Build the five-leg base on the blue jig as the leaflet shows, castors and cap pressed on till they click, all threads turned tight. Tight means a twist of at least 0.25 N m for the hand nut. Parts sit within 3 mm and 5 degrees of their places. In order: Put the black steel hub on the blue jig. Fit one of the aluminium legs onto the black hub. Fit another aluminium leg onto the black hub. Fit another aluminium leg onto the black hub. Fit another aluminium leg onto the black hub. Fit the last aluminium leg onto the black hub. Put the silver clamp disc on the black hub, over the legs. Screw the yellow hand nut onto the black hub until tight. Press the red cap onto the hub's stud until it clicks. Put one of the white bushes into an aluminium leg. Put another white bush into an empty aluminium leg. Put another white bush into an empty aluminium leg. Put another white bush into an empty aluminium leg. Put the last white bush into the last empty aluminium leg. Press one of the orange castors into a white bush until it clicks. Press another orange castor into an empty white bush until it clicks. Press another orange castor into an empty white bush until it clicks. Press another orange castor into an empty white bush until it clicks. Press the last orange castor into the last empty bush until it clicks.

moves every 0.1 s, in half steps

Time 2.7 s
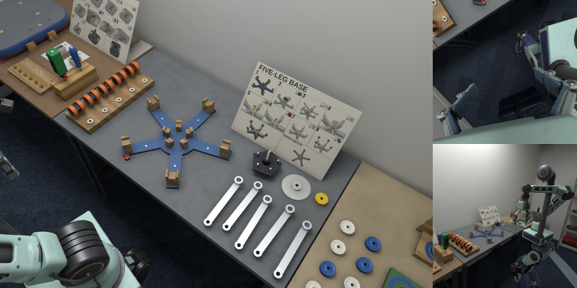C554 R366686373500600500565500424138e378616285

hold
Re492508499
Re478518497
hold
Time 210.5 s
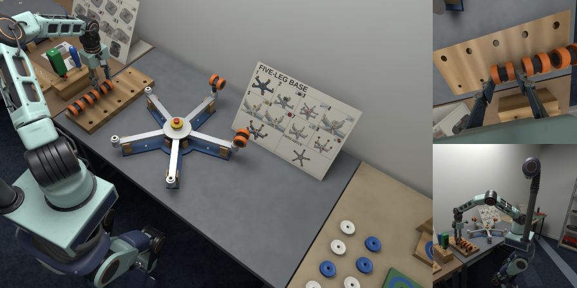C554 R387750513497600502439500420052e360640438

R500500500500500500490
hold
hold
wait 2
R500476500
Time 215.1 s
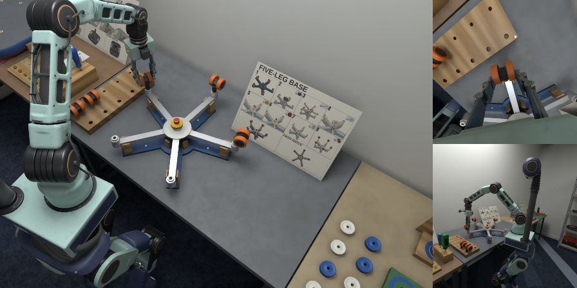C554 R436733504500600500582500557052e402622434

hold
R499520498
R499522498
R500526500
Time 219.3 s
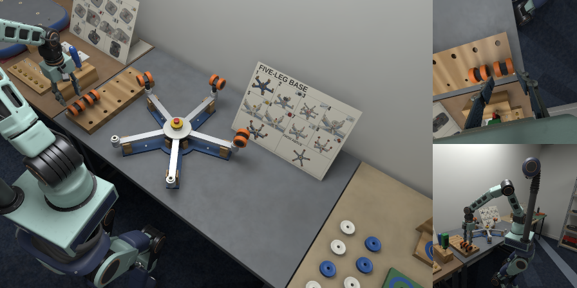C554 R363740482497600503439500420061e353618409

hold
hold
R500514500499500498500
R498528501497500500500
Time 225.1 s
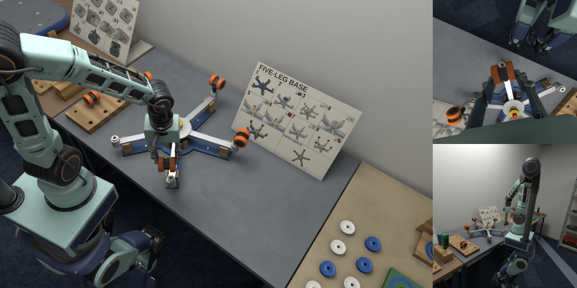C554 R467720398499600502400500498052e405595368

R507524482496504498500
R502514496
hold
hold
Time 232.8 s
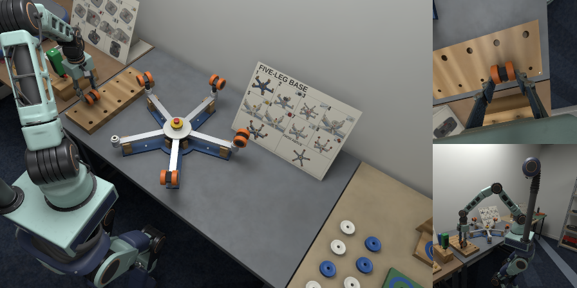C554 R375750497497600503440501420052e381621430

R500480500
R500456500
R500430500
R502416499500496500500
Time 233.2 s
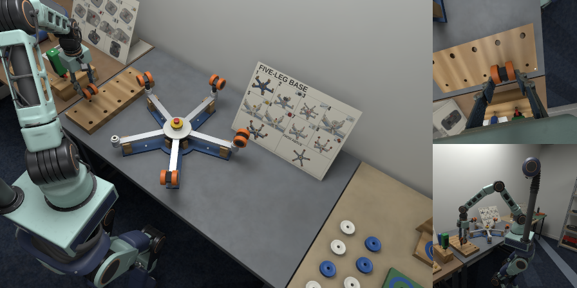C554 R375739498497600504440501420052e381617426

R508426487500476500500
R516450475499450498500
R525472463499428498500
R529484455497414500500
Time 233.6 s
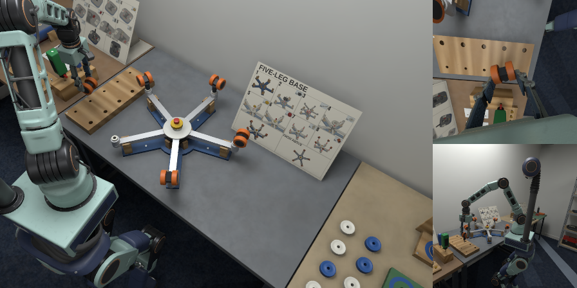C554 R379729491496600502478501402052e387610418

R531490451497408500500
R531492451499404498500
R528492451500404500500
R530490450500406500500
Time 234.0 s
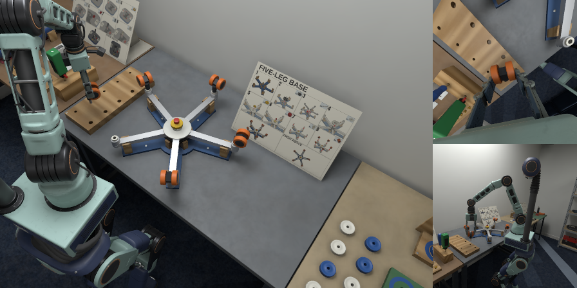C554 R386727480496600499548501412052e394605411

R531490451500406497500
R529490453500404497500
R530490454499406498500
R532492453500406500500
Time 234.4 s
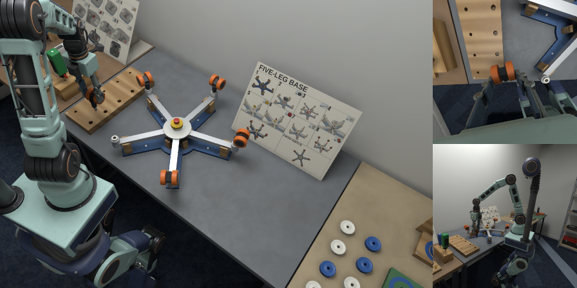C554 R392725470499600498594501466052e399601403

R529492453500406500500
R528490451502406499500
R531490451500406497500
R531490451499406498500
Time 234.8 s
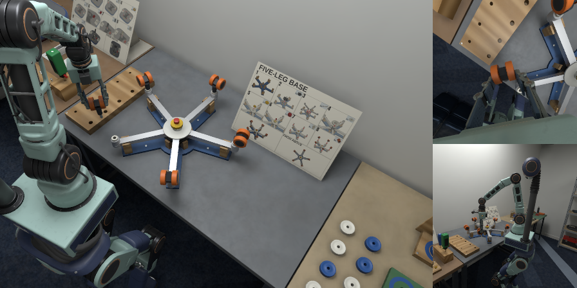C554 R398723460500600499596500528052e401598392

R529492453500404500500
R531492451500404500500
R531490451500404500500
R529490453500404500500
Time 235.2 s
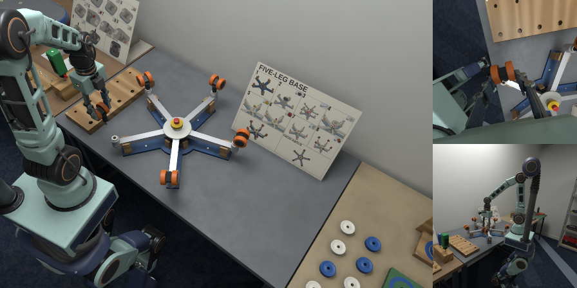C554 R405721448500600500545500589052e400596381

R529494453500406500500
R529496455500410500500
R525498461500422500500
R520504467499436498500
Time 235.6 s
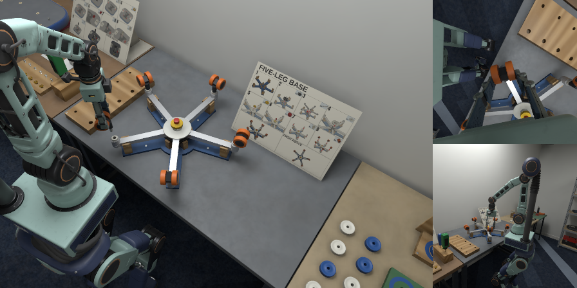C554 R411720439500600501484499599052e397595372

R511516482499462498500
R504524492500484500500
R502518499500494500500
hold
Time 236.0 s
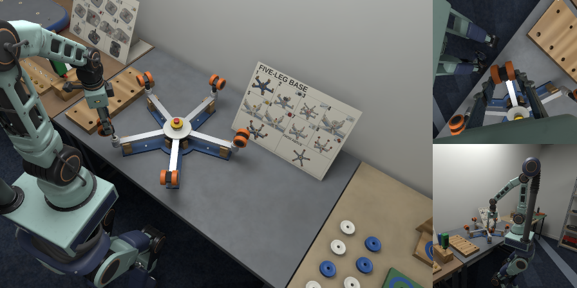C554 R412724437500600500471500596052e398595373

hold
hold
R502502499500502500500
R503506498
R502510499
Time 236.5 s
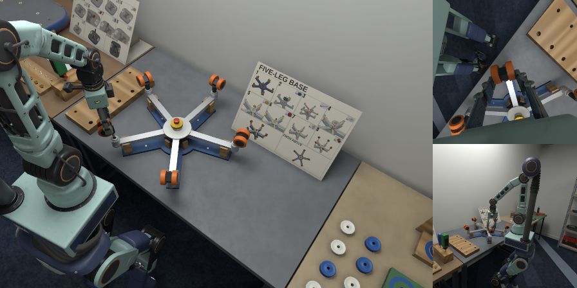C554 R412725437500600500472500596052e398595373

R500514500
R500518500
R500518500
R500518500
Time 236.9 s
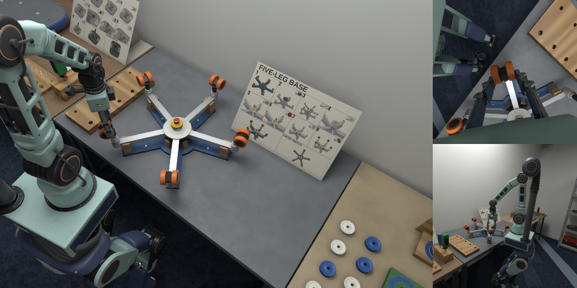C554 R412729437500600500472500596052e400595377

R500520500
R500518500
R500514500
R500512500
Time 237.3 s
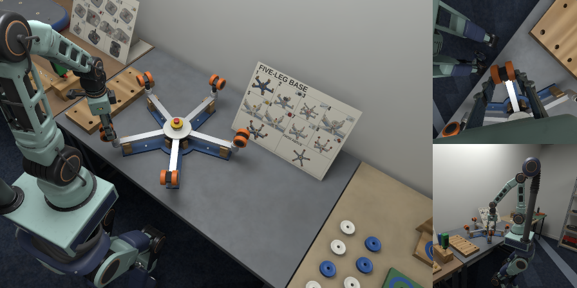C554 R412733437500600500472500596052e401596381

R502514499
hold
hold
R503512500
hold
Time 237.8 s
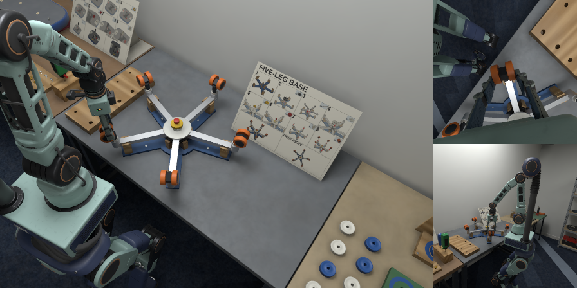C554 R412733437500600500472500596052e401596381

hold
R503506500
R503502500501500502510
R503502500501500502508
hold
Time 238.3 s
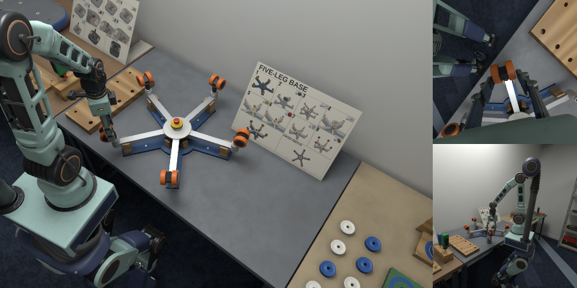C554 R412733437500600500472500596061e401596381

hold
hold
hold
R500482500
R500460500
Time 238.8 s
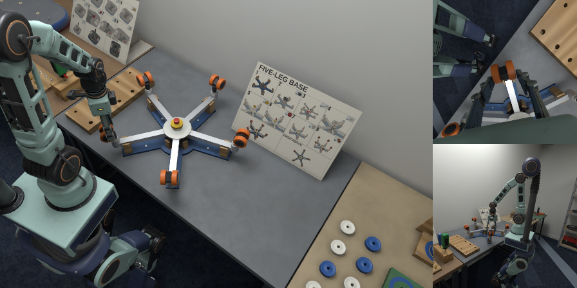C554 R412732437500600500472500596061e401596379

R500440500
R500428500497500500529
R500420500e491500442
R498416501
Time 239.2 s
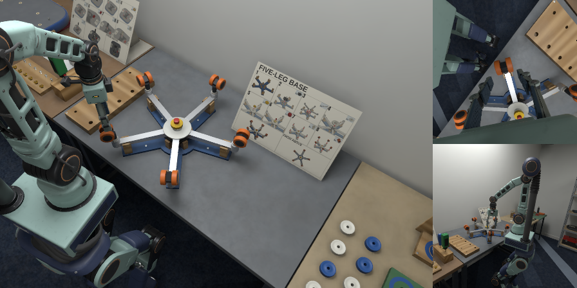C554 R412716437500600500472500596072e397595367

R498414501
R500416500
R500436500
R500460500
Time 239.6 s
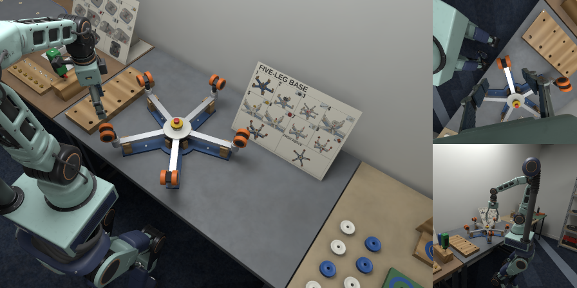C554 R412699437500600500472500596090e395596357

R501482502
hold
hold
hold
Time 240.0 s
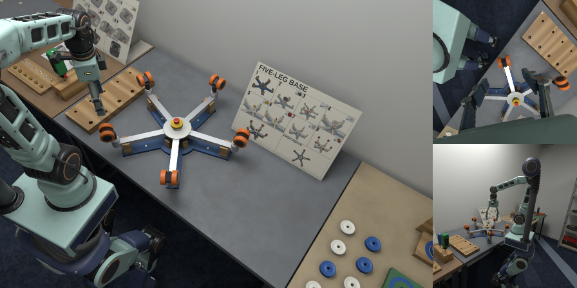C554 R412697437500600499472501596090e395596357

hold
hold
hold
hold
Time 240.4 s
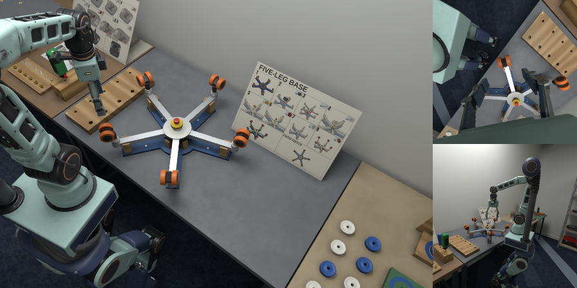C554 R412697437500600499472501596090e395596357

hold
hold
hold
hold
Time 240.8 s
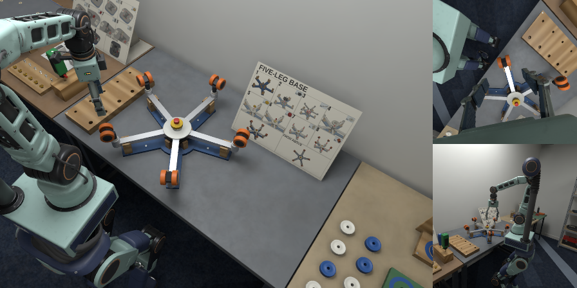C554 R412697437500600499472501596090e395596357

done
